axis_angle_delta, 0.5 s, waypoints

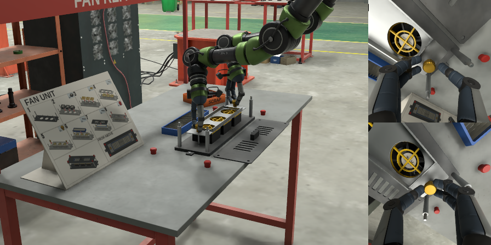R 580 -173 89, 0 0 -100, 79 -61 0, 15, tips 0 -17 144, 12 15 145, -12 14 145. L 581 171 88, 1 -1 -100, -57 82 -1, 33, tips 0 26 145, 12 -24 146, -12 -24 146. Base. Camera -132 1615 647, 45 -83 -32, -88 -47 -1

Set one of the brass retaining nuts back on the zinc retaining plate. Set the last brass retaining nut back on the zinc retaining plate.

right position: 0.1 0.1 0.1; rotation: 0.01 -0.01 -1.00 37.8; gripper: 0.0; thumb: 0.0 2.2 -1.0; index: 0.0 -1.8 -0.8; middle: 0.0 -1.8 -0.8
left position: 0.0 -0.1 0.1; rotation: 0.00 0.01 1.00 65.5; gripper: 3.3; thumb: 0.0 0.1 0.0; index: 0.0 0.1 0.0; middle: 0.0 0.0 0.0
base: 0.0 0.0 0.0
